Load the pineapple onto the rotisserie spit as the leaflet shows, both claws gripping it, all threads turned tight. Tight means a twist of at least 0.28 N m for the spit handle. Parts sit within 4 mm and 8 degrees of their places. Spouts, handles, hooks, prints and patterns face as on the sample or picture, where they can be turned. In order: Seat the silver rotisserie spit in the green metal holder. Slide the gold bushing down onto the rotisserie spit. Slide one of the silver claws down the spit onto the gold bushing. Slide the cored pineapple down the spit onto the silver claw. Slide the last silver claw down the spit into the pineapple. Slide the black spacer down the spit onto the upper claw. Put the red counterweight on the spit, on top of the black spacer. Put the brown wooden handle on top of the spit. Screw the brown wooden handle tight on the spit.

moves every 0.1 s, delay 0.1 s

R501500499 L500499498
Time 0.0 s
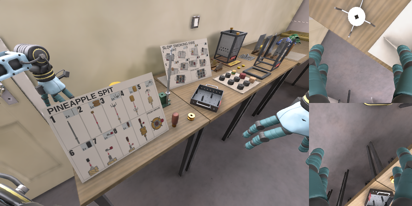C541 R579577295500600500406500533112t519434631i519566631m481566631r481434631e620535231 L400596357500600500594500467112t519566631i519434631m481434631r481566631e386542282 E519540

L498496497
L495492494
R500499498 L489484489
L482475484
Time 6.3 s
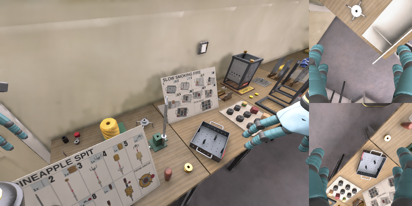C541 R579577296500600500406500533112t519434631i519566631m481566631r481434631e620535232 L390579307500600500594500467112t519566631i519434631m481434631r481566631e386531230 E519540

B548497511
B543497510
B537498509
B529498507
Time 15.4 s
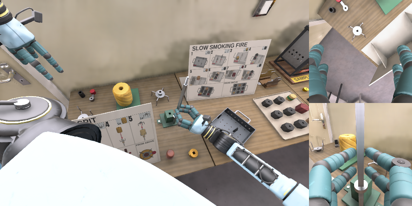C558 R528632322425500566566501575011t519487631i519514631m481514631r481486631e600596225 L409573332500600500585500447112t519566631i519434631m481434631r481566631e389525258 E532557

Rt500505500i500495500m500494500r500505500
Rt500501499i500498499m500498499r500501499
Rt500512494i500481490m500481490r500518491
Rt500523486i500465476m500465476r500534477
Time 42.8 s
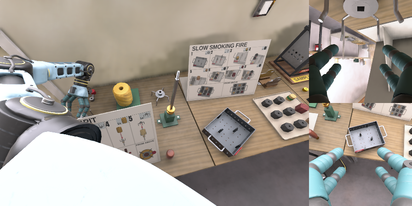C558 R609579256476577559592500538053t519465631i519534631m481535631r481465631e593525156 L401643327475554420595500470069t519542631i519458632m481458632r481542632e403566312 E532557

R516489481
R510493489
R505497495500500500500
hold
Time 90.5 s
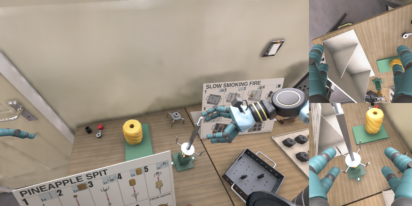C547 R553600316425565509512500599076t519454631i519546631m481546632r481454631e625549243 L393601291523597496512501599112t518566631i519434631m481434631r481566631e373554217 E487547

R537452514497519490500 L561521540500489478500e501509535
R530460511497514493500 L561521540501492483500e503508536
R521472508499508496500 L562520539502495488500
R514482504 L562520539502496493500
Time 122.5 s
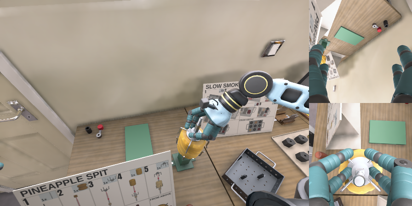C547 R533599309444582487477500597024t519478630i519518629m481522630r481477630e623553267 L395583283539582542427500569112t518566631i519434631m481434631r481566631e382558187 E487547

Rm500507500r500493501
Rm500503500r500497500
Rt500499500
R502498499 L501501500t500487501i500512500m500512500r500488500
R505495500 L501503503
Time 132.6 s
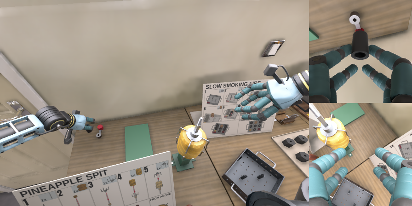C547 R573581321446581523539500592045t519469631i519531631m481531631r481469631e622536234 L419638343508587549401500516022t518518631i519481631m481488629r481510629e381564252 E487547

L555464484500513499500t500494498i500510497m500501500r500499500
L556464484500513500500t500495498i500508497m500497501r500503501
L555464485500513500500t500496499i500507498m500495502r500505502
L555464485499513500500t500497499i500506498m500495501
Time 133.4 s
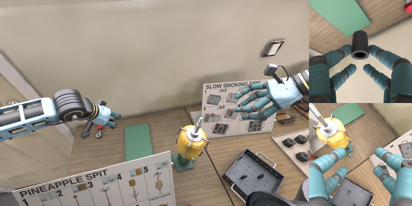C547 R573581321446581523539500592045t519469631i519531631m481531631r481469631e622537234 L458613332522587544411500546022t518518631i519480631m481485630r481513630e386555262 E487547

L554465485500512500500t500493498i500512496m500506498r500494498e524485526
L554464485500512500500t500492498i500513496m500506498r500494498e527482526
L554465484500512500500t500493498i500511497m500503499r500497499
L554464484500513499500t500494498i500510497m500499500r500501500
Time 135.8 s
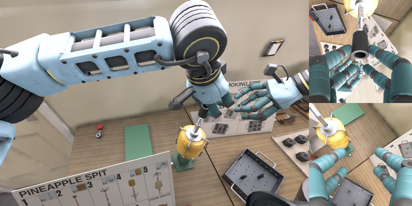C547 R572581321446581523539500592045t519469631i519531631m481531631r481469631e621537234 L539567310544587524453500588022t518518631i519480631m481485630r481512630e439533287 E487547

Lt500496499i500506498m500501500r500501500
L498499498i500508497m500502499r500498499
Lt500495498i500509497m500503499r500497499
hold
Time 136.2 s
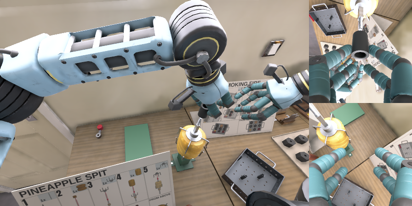C547 R572581321446581523539500592045t519469631i519531631m481531631r481469631e621537234 L538567310544587524453500588022t518519631i519481631m481486630r481513630e439533287 E487547

Lt500494498
Li500510497m500502499r500498499
Lt500493498i500511497m500503499r500497499
L499501498
L499503499499500501500
L499507499t500494498i500510497m500500501r500500499
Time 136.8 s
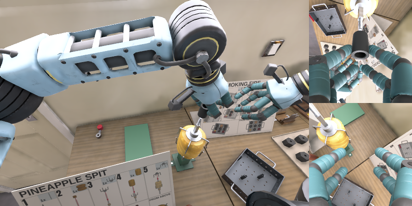C547 R572581321446581523539500592045t519469631i519531631m481531631r481469631e621537234 L538567310544587524453500588021t518518631i519481631m481489629r481509629e439533287 E487547

L499510499t500495499i500508498m500498501r500502501
L500516499i500507498m500497501r500503501
L499524498t500496499r500503501
L499533498i500506498m500497501r500503501
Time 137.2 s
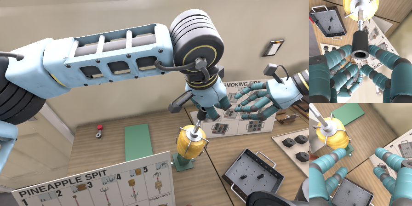C547 R572581321446581523539500592045t519469631i519531631m481531631r481469631e621537234 L538571310543587523453500588022t518518631i519481632m481488629r481510629e439535287 E487547

L498541498t500497499i500505498m500497501r500503501
L498541498
L498534498i500506498m500499500
L499523498t500495499i500508498m500501500r500499500
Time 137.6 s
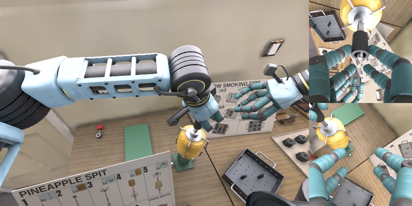C547 R572581321446581523539500592045t519469631i519531631m481531631r481469631e621537234 L538584310543587523453500588022t518519631i519480631m481485630r481513630e438540288 E487547

L499514498t500494498i500509497m500503499r500497499
L499507498i500510497m500504499r500496499
Li500509497m500502499r500498499
Lt500496499i500508498
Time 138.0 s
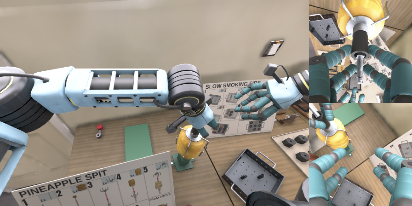C547 R572581321446581523539500592045t519469631i519531631m481531631r481469631e621537234 L538590310543587523453500588021t518518631i519481631m481487630r481511629e438543289 E487547

L499501499i500507498m500499500r500501500
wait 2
Lt500498499i500504499
Lt500500499i500501500m500501500r500499500
Lt500502500i500498500m500498500r500502500
Lt500504500i500496500m500496500r500504500
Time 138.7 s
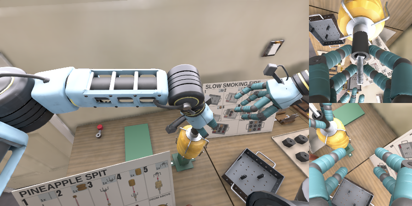C547 R572581321446581523539500592045t519469631i519531631m481531631r481469631e621537234 L538591310543587523453500588023t518519631i519480631m481487629r481511629e438543289 E487547

Lt500510500i500489500m500488501r500514501
Lm500487501r500515501
Li500495499m500489501r500512501
Li500499500m500493501r500507501
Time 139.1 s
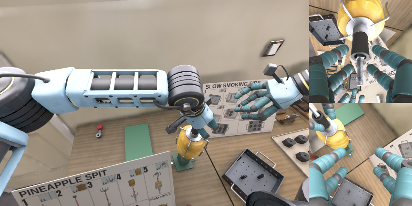C547 R572581321446581523539500592045t519469631i519531631m481531631r481469631e621537234 L538591310543587523453500588040t518527631i519472631m481478630r481521630e438543289 E487547

Lr500504501
hold
L498498498
L495495497
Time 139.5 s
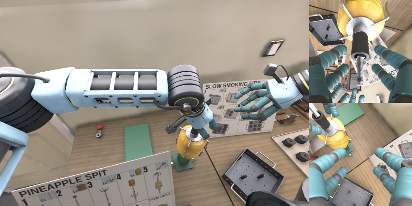C547 R572581321446581523539500592045t519469631i519531631m481531631r481469631e621537234 L538591310543587523453500588043t518529631i519471631m481472631r481528631e438543289 E487547

L489492495
L479491493
L467494494500499501500e470492495
L455501496500497501500e462496493
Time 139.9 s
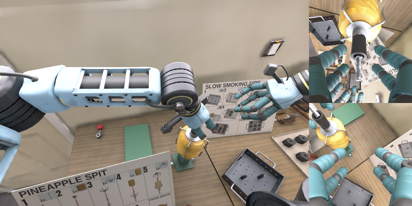C547 R572581321446581523539500592045t519469631i519531631m481531631r481469631e621537234 L534589309543587523453500588043t518529631i519471631m481472631r481528631e434542289 E487547

L446512502499493502500
L441524509498488503500
L439533515497484504500
L439538519496481505500
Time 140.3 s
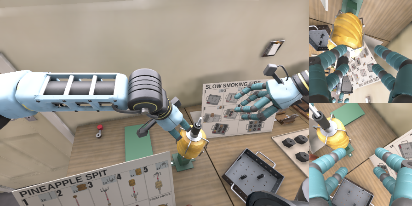C547 R573581321446581523539500592045t519469631i519531631m481531631r481469631e622537234 L515594311539588526444500583043t518529631i519471631m481472631r481529631e420542286 E487547

L439539520496479505500
L439539521496478505500
L439540521496477505500
L440540522495477505500e477512487
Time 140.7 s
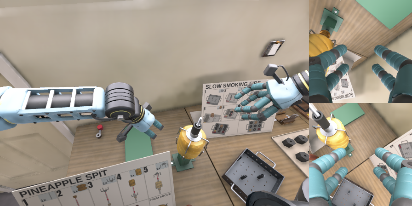C547 R573581321446581523539500592045t519469631i519531631m481531631r481469631e622537234 L494608319527591530425500567043t518530631i519471631m481472631r481529631e407547281 E487547

L440540522495478504500e480510487
L440539522495478504500e484512489
L440539522495479503500e485515489
L440538523495479503500
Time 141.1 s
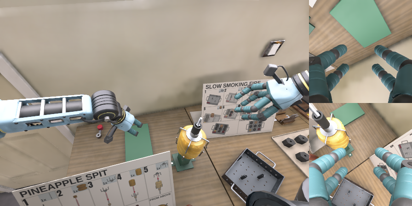C547 R573582321446581523539500592045t519469631i519531631m481531631r481469631e622537234 L473622327515594529410501544043t518530631i519471631m481472631r481529631e399552276 E487547

L439539524496480503500
L440538525496481502500
L440538525496483502500
L440537525496483501500
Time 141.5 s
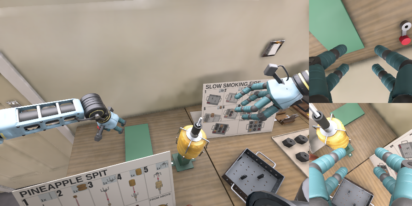C547 R573581321446581523539500592045t519469631i519531631m481531631r481469631e622537234 L451636336506596526402500521043t518530631i519471631m481472631r481529631e395558272 E487547

L441537525496484501500
L442538525497484501500
L448536523497486501500
L457532519498488500500
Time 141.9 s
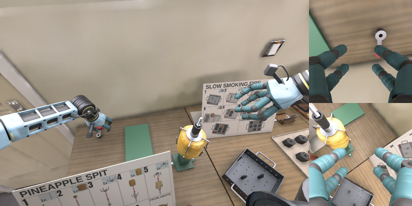C547 R573581321446581523539500592045t519469631i519531631m481531631r481469631e622537234 L431650346500598521400500501043t518530631i519471631m481472631r481529631e396565272 E487547

L469525514499491500500
L481518509500494500500
L491511504
hold
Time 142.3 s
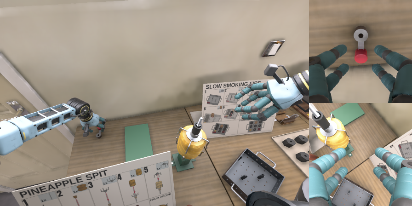C547 R573581321446581523539500592045t519469631i519531631m481531631r481469631e622537233 L420659350498598518400500491043t518530631i519471631m481472631r481529631e400571274 E487547

hold
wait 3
L500499500
hold
L500499500
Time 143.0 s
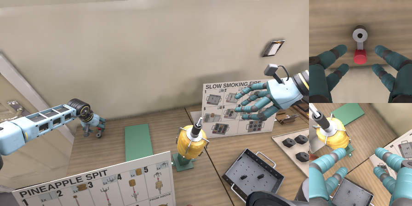C547 R573581321446581523539500592045t519469631i519531631m481531631r481469631e622537234 L420660351498598519400500491043t518530631i519471631m481472631r481529631e401572274 E487547

hold
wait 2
L500502498
L500505498
L500510497500499500500
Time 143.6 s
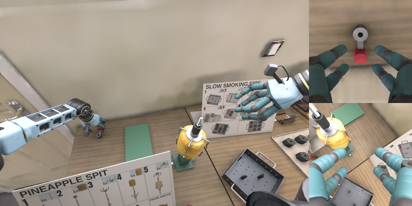C547 R573581321446581523539500592045t519469631i519531631m481531631r481469631e622537234 L420660351498598519400500491043t518530631i519471631m481472631r481529631e401572274 E487547

L500515497
L500518497
L500517498
L499512499
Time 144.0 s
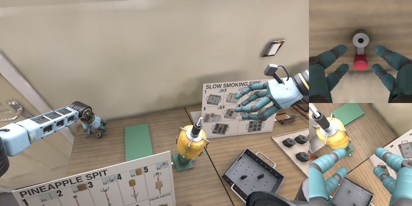C547 R573581321446581523539500592045t519469631i519531631m481531631r481469631e622537234 L420665350498598519401500490043t518530631i519471631m481472631r481529631e403575275 E487547

L500508498
hold
hold
hold
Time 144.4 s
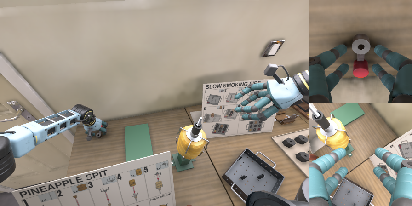C547 R573581321446581523539500592045t519469631i519531631m481531631r481469631e622537234 L420668350498598519401500490043t518530631i519471631m481472631r481529631e405577275 E487547

Lt500495500i500506500m500506500r500494500
Lt500488500i500513500m500512500r500488500
Lt500488500i500513500m500512500r500488500
Lt500497500i500502499m500502500r500498500
Lt500497499i500507498m500507498r500492498
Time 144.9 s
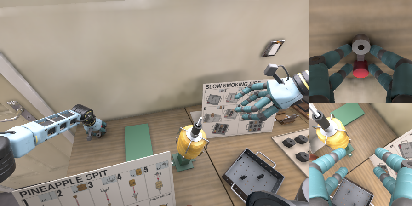C547 R573581321446581523539500592045t519469631i519531631m481531631r481469631e622537234 L420668350498598519401500490023t518520631i519481632m481481631r481520631e405577275 E487547

Lt500491496i500516493m500516493r500484493
Lt500485494i500524489m500524489r500476489
Li500521491
Lt501488495
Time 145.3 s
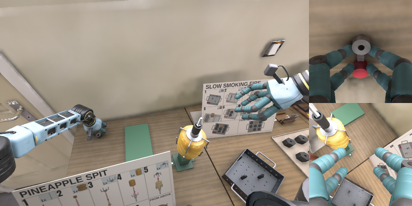C547 R573581321446581523539500592045t519469631i519531631m481531631r481469631e622537234 L420668350498598519401500490017t518517630i519484630m481483630r481518630e405577275 E487547

Lt501493497i500513495m500515494r500485494
hold
L499497499t500493498
L500494499
L500488499
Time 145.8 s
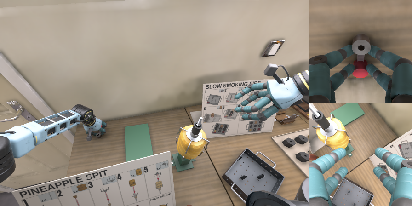C547 R573581321446581523539500592045t519469631i519531631m481531631r481469631e622537233 L420668350498598519401500490018t518518630i519484630m481483630r481518630e405577275 E487547

L500482499
L499481499e494487501
L499484499t501491497i500514495m500516494r500483494
L500490499t501490496i500516493m500518492r500481492
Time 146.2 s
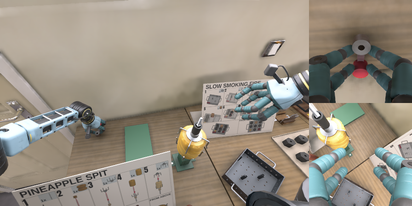C547 R573581321446581523539500592045t519469631i519531631m481531631r481469631e622537234 L420663350498598519401500490018t518518630i519484630m481483630r481518630e402574274 E487547

Lt500488496i500518492m500521491r500479491
Lt500488495i500520491m500522490r500477490
hold
hold
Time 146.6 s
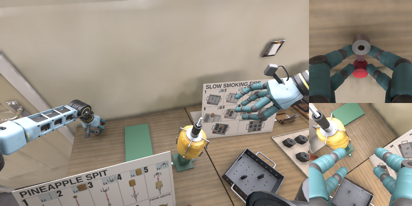C547 R573581321446581523539500592045t519469631i519531631m481531631r481469631e622537233 L420661350498598519401500490017t518517629i519484630m481483630r481517630e402572274 E487547

L499495498
L499489498
L499479499
L500470499
